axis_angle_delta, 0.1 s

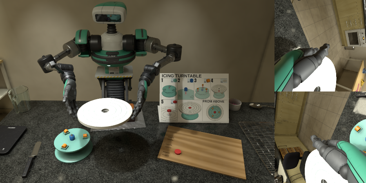R 699 -100 313, 59 81 -4, 56 -44 -70, 26, tips 69 87 87, 31 123 116, 5 134 119, -20 127 113, -45 107 98. L 708 97 309, 47 -88 -3, -62 -35 70, 27, tips 68 -87 86, 31 -125 114, 6 -134 119, -21 -126 114, -45 -107 98. Base. Camera 1518 111 787, -88 4 -48, 5 100 0

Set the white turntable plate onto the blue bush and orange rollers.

right position: -0.1 -0.2 0.1; rotation: 0.95 -0.26 -0.18 0.3; gripper: 2.6; thumb: 0.0 0.0 0.0; index: 0.1 0.4 -0.3; middle: 0.0 0.0 0.0; ring: 0.0 0.0 0.0; little: 0.1 -0.3 0.1
left position: -0.1 -0.3 0.2; rotation: -0.02 -0.99 -0.10 0.2; gripper: 2.8; thumb: 0.0 0.0 0.0; index: 0.1 -0.3 -0.4; middle: 0.0 0.0 0.0; ring: 0.1 0.3 0.2; little: 0.1 0.1 0.0
base: -0.1 -0.5 0.0
